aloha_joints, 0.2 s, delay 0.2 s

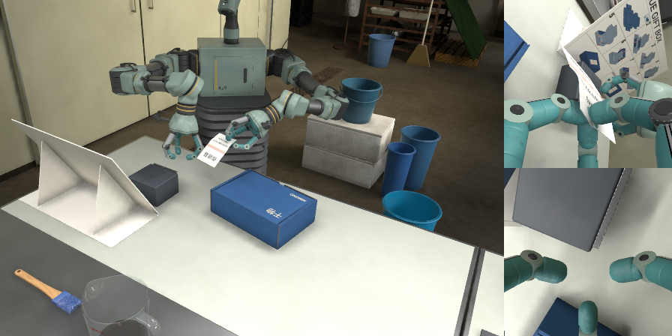R joints 96 35 -85 89 -141 126 59, 573 -230 130, 13 -16 -98, -62 76 -20, 41, tips 0 -28 132, 25 14 133, -25 14 133. L joints 78 24 -67 88 -98 49 -22, 612 -81 200, 28 -87 -40, 27 -32 91, 0, tips 0 10 132, 6 -3 133, -7 -4 133. Torso joints 261. Base. Camera 1834 -226 803, -86 16 -49, 16 99 4
[1.354, 0.425, -1.175, 1.536, -1.711, 0.849, -0.379, 0.00, 0.000, 0.010, 0.132, 0.006, -0.003, 0.133, -0.007, -0.004, 0.133, 1.680, 0.608, -1.492, 1.559, -2.463, 2.199, 1.032, 0.29, 0.000, -0.028, 0.132, 0.025, 0.014, 0.133, -0.025, 0.014, 0.133, 0.261, 0.000, 0.000, 0.000]

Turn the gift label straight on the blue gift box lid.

[1.356, 0.428, -1.177, 1.547, -1.719, 0.847, -0.367, 0.00, 0.000, 0.004, 0.129, -0.005, 0.002, 0.124, 0.002, 0.001, 0.125, 1.682, 0.613, -1.490, 1.570, -2.464, 2.201, 1.036, 0.29, 0.000, -0.029, 0.132, 0.025, 0.015, 0.133, -0.025, 0.015, 0.133, 0.261, 0.072, 0.071, 0.000]
